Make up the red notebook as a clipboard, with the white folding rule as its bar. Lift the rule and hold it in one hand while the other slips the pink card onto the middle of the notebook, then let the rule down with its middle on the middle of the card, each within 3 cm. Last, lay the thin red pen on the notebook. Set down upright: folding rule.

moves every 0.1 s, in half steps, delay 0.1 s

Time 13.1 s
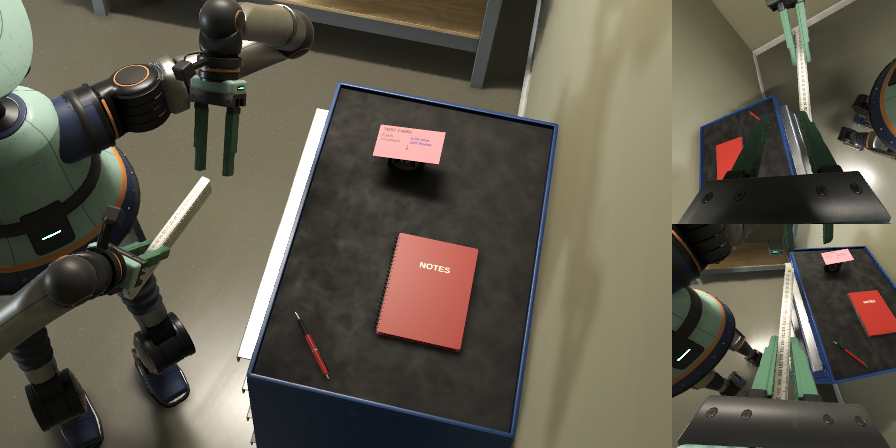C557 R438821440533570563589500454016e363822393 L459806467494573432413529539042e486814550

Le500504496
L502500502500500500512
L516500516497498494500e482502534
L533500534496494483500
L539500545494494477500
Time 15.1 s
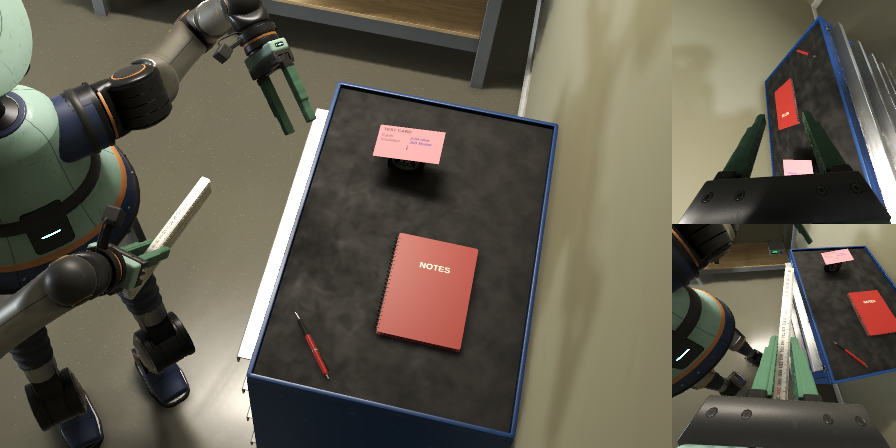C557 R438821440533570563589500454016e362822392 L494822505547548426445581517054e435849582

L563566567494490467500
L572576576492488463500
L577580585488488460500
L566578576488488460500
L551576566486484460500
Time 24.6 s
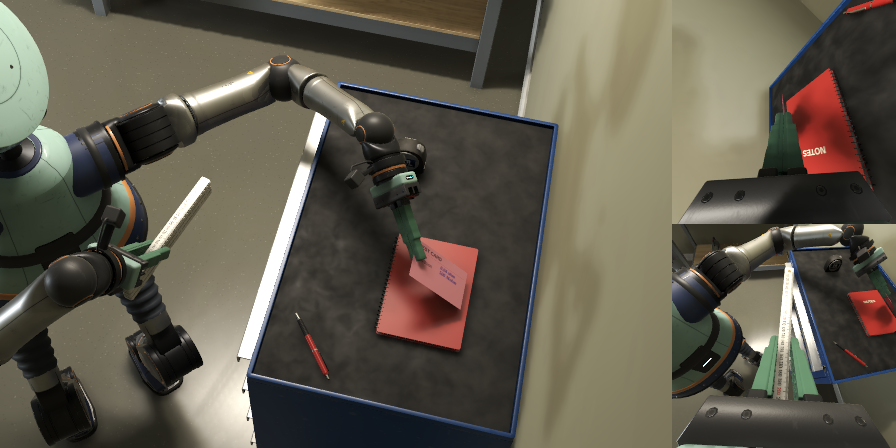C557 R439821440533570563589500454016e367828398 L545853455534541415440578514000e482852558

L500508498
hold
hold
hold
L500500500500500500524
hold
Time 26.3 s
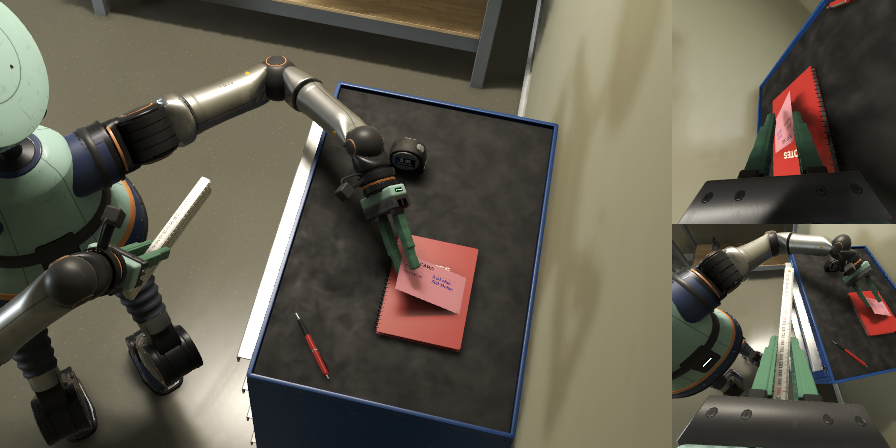C557 R439821440533570563589501454016e367828398 L539863456534541415440579514024e476859563

L447480506
L452454493
L462430476
L473430471500500500524
L484450478
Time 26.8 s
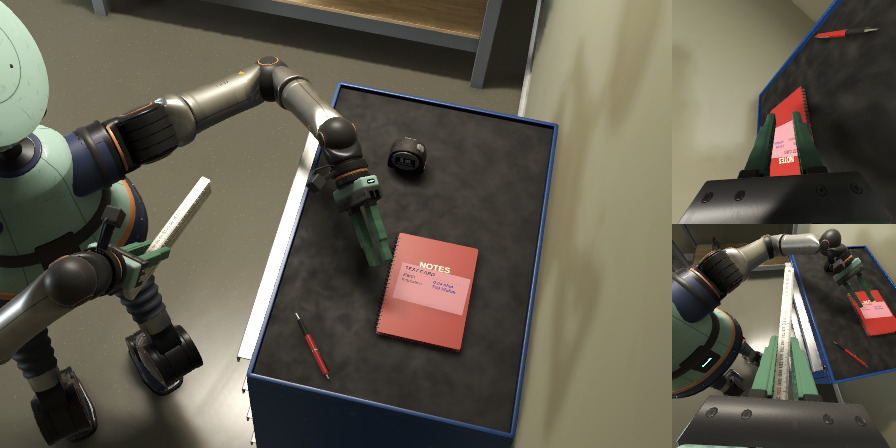C557 R439821440533570563589500454016e367828398 L528854455534541415440579513024e476859563

L491470487
hold
hold
hold
hold
hold
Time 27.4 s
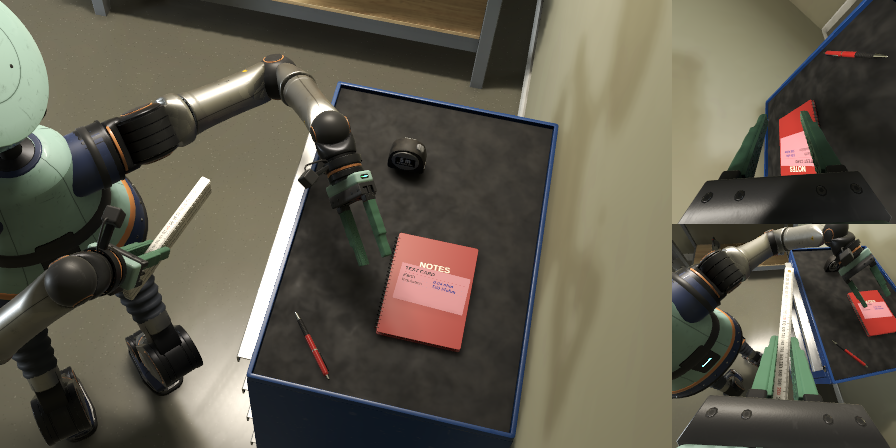C557 R439821440533570563589500454016e367828398 L526847452534540415440579513048e478855561

L488488501502500502500
L474472501505502507500
L456450501508504515500
L441434502510506521500
L429424502512508523500
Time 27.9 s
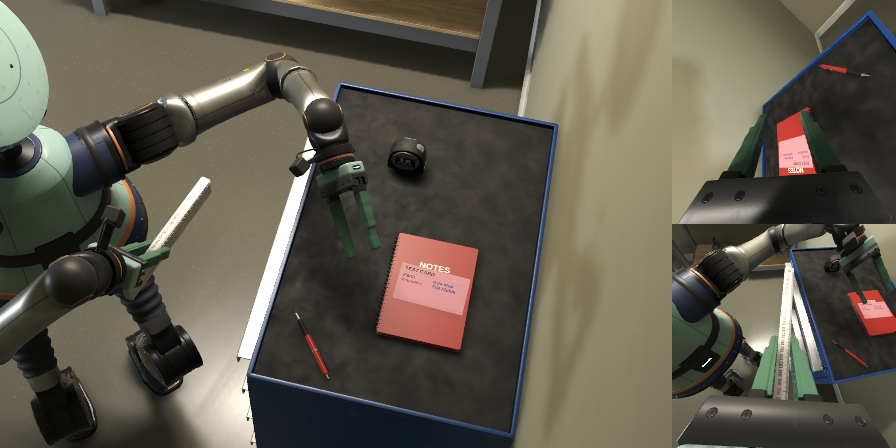C557 R439821440533570563589500454016e367828398 L519839452529547416434573518048e480852559

L423426502511508525500
L417430503513506528500
L413434505513508528500
L407440504513508528500
L403446506515508528500e505436470
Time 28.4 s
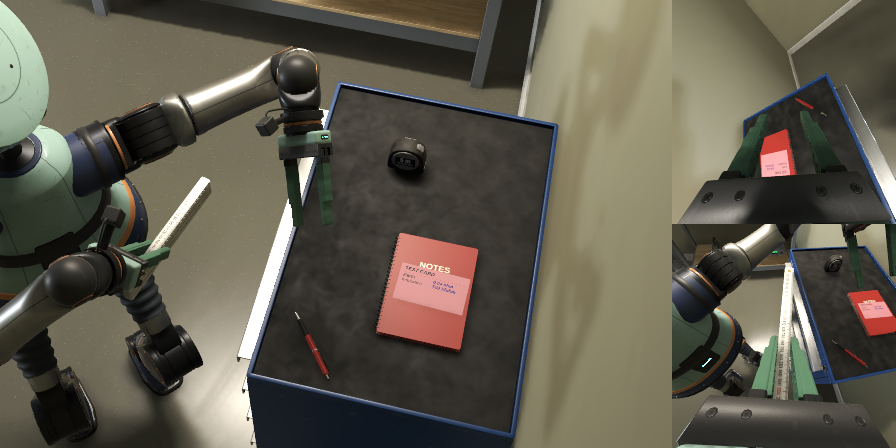C557 R439821440533570563589500454016e367828398 L494818453508562422419549531048e487834548

L399454507515508530500e499438474
L397462507513508530500e499452474
L392472508515508532500
L390480508515510532500
L390488510515510532500
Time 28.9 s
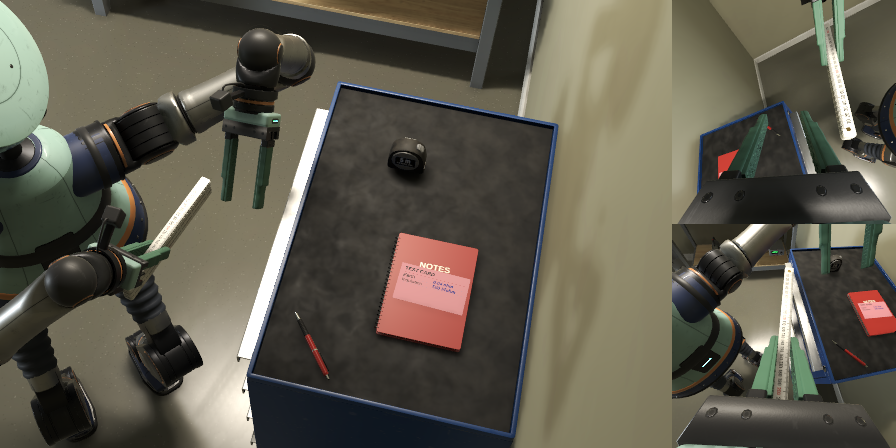C557 R439821440533570563589500454016e367828398 L468809455486570430412523541048e487823542

L396496509513508528500
L421500506510506521500
L449502505506504515500
L476502501503502508500
hold
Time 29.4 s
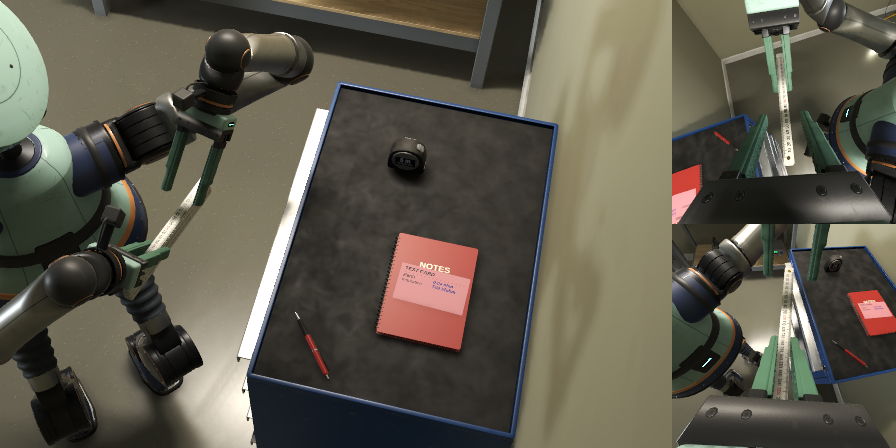C557 R439821440533570563589500454016e367828398 L447808457468572438412501547048e486817538

L500500500
hold
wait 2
L495512489
L488524479
L483538470
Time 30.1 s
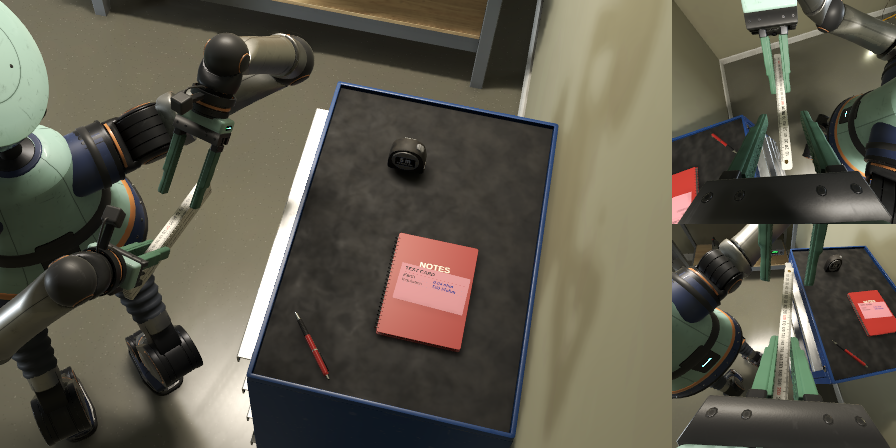C557 R439821440533570563589500454016e367828398 L445811454468572438412500547048e486818538

L482544464
L484540466
L485534474
L490522483e500498500
L495512489
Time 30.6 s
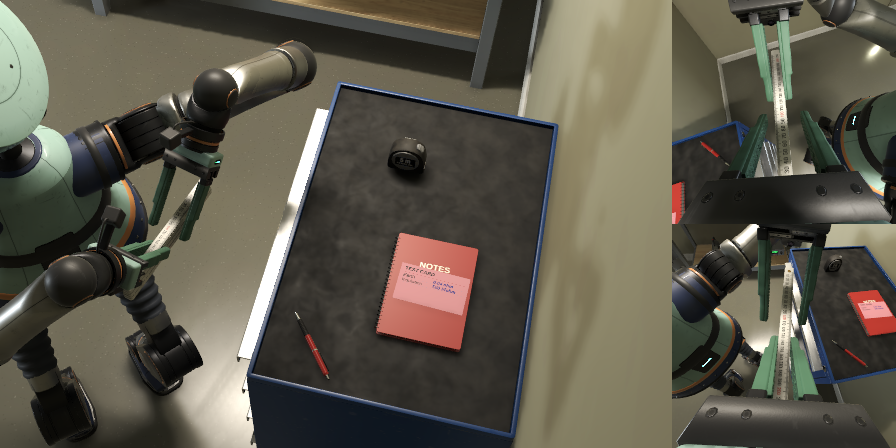C557 R439821440533570563589500454016e367828398 L441821447468572438412500547048e487818536

hold
hold
L500500500
L500500500500500500460
L500500500500500500460
L500500500500500500460
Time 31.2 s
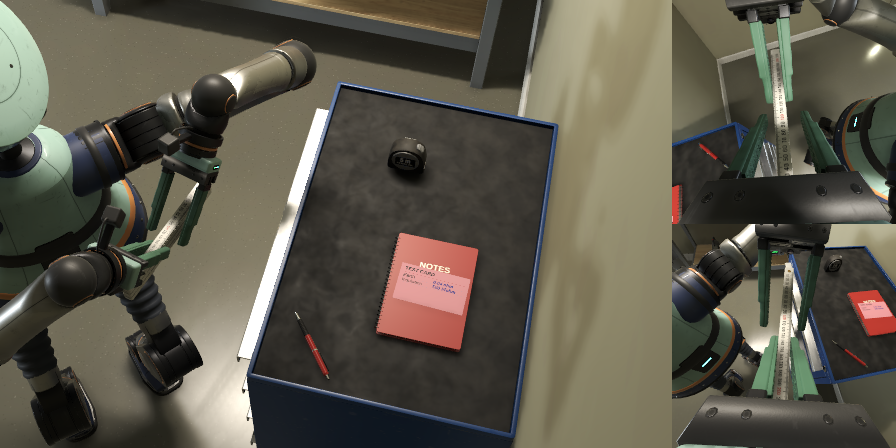C557 R439821440533570563589500454016e367828398 L441821446467572438412501547040e487818536

L500500500500500500464
hold
hold
R502500498500500498500
hold
